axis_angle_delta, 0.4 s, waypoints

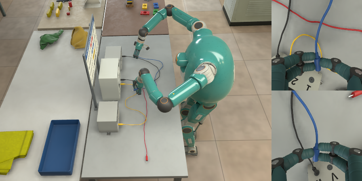R 509 -221 917, 25 15 -96, 19 96 20, 5, tips 0 -13 129, 12 10 130, -12 9 131. L 474 147 918, 29 -21 -94, -35 89 -30, 5, tips 0 13 129, 12 -10 130, -12 -9 130. Base. Camera 285 1484 2385, 10 -67 -74, -99 -10 -4

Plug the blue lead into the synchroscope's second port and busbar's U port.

right position: 4.5 6.5 -2.0; rotation: 0.00 0.22 0.98 22.1; gripper: 0.0; thumb: 0.0 1.0 -0.6; index: 0.0 -0.8 -0.4; middle: 0.0 -1.0 -0.5
left position: 5.5 -2.9 -2.0; rotation: -0.02 0.03 -1.00 22.5; gripper: 0.0; thumb: 0.0 -1.0 -0.6; index: 0.0 0.8 -0.4; middle: 0.0 1.0 -0.5
base: 0.0 0.0 0.0
